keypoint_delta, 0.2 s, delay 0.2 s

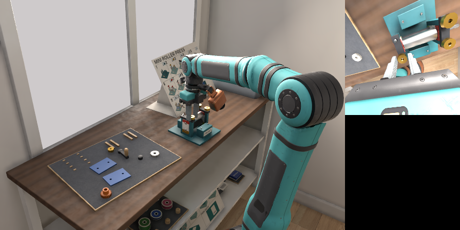R 92 626 1155, 0 100 0, 74 0 67, 29. Camera 740, 1 47 88, 100 -2 0

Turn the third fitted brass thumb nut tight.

R500500500543500484457500516
